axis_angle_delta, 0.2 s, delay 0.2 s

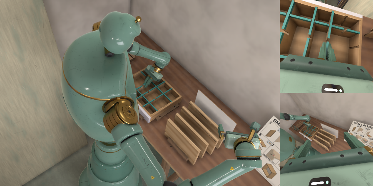R 458 -334 570, 28 79 -55, 94 -34 -1, 110. L 265 339 47, -57 -30 -76, -46 89 0, 5. Base. Camera -49 -840 1566, 14 59 -80, 98 -18 4

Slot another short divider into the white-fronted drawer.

right position: 0.0 0.0 0.0
left position: 0.0 0.1 -0.5; rotation: 0.48 -0.87 -0.11 0.1; gripper: 0.0
base: 0.0 0.0 0.0
